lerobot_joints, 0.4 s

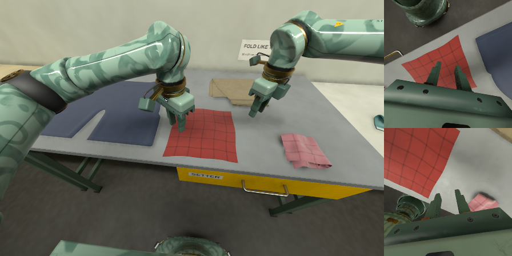R joints 125 35 -110 94 -102 99 -17, 538 -180 986, 1 0 -100, 65 -76 0, 34. L joints 100 27 -75 108 140 -129 89, 455 82 979, -1 -1 -100, 63 78 -1, 34. Torso joints 245. Base. Head 6 49. Camera 185 8 1276, 66 6 -75, 10 -100 0
{"right_j1.pos": 125.4, "right_j2.pos": 35.0, "right_j3.pos": -110.3, "right_j4.pos": 94.1, "right_j5.pos": -101.9, "right_j6.pos": 98.9, "right_j7.pos": -16.7, "right_grip.pos": 31, "left_j1.pos": 99.8, "left_j2.pos": 26.6, "left_j3.pos": -75.4, "left_j4.pos": 108.0, "left_j5.pos": 139.5, "left_j6.pos": -129.3, "left_j7.pos": 89.2, "left_grip.pos": 31, "t1.pos": 244.6, "forward.pos": 0.0, "left.pos": 0.0, "turn_left.pos": 0.0, "pan.pos": 5.6, "tilt.pos": 48.6}

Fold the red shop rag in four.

{"right_j1.pos": 124.6, "right_j2.pos": 34.2, "right_j3.pos": -110.4, "right_j4.pos": 93.5, "right_j5.pos": -101.8, "right_j6.pos": 98.1, "right_j7.pos": -19.6, "right_grip.pos": 34, "left_j1.pos": 98.1, "left_j2.pos": 26.8, "left_j3.pos": -74.4, "left_j4.pos": 106.7, "left_j5.pos": 138.7, "left_j6.pos": -130.6, "left_j7.pos": 84.6, "left_grip.pos": 33, "t1.pos": 244.6, "forward.pos": 0.0, "left.pos": -0.1, "turn_left.pos": 0.0, "pan.pos": 5.7, "tilt.pos": 48.6}
